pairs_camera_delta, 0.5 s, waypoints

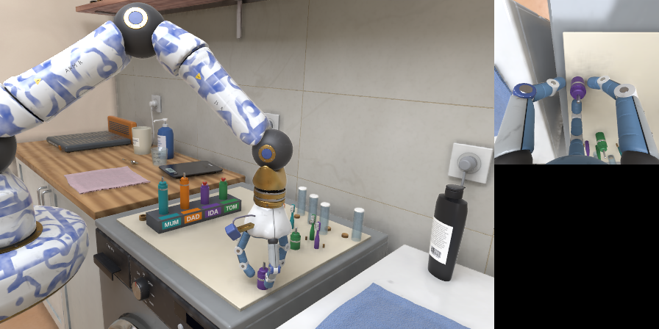R 35 216 742, -4 96 26, -22 -26 94, 39, tips 0 -28 146, 24 14 147, -24 14 147. Base. Camera 441, 3 -96 -26

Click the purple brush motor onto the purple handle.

position x=+0 y=+7 z=+2 rotation rx=+0.0 ry=+0.0 rz=-0.2 grip=-8 thumb thumb_x=+0 thumb_y=+5 thumb_z=+0 index index_x=-5 index_y=-3 index_z=+0 middle middle_x=+4 middle_y=-2 middle_z=+0 | base forward=+0 left=+0 turn_left=+0.0
